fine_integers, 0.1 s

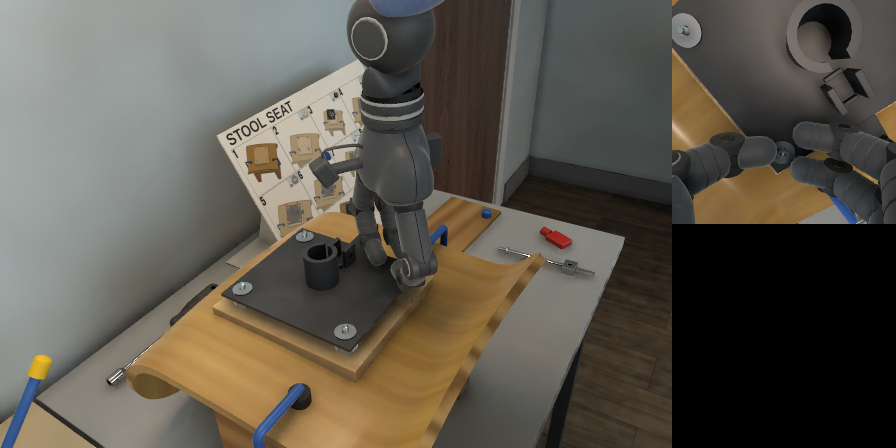R 411 -590 230, -1 0 -100, 0 -100 0, 11, tips 0 -17 159, 15 16 160, -15 16 160. Base. Camera 601 -107 625, -21 -81 -54, -95 29 -7
41066,-59005,22978,31385,37,-148,1100,0,-1738,15891,1517,1605,15986,-1517,1619,16038,0,0,0

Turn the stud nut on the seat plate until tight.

41063,-58990,22982,31386,-2,-138,120,0,-1238,15891,1517,1105,15986,-1517,1119,16038,-3,0,1
